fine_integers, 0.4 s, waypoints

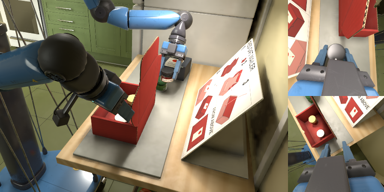R 508 -164 202, 19 56 -81, 95 -32 0, 41. L 523 238 104, -5 -58 -81, -100 8 0, 54. Base. Camera 703 -573 547, -26 79 -56, 94 34 4
50798,-16389,20228,-21823,-15705,-7069,4133,52345,23759,10434,17755,-19325,5719,5351,0,0,0

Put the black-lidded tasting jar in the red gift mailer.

50705,-16411,20268,-21830,-15709,-7076,4133,44049,20039,12640,19842,-17597,6395,3963,-25,27,3
